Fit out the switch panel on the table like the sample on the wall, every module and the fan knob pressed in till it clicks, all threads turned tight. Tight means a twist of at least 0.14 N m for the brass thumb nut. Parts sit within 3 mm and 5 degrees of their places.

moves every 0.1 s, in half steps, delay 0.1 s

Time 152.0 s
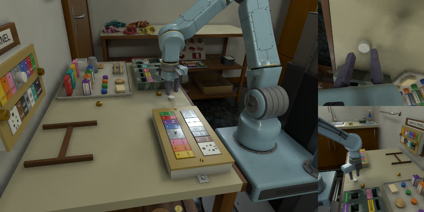C528 R513588437500600500425500434032e579495463

R500530502
R500524500
R502514502
R504508502
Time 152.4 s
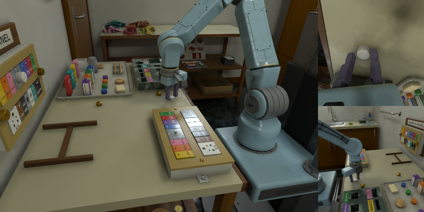C528 R513594437500600500425500434032e575497465

hold
hold
R500498500500500500485
hold
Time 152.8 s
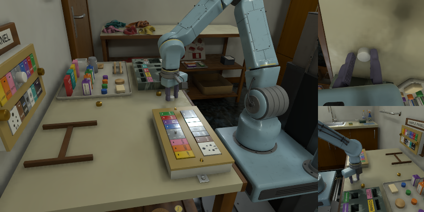C528 R514595438500600500425500434032e575497465

hold
hold
hold
hold
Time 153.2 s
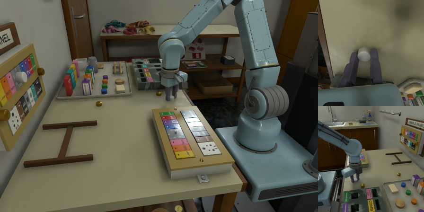C528 R514595438500600500425500434024e575497465

R500500500500500500490
hold
hold
hold
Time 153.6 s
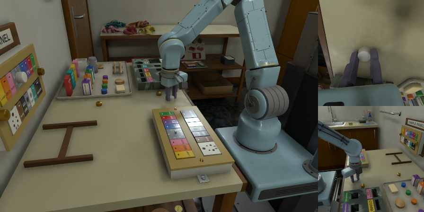C528 R514595438500600500425500434023e575497465

hold
R500486500
R500470498
R501452490
R499442476
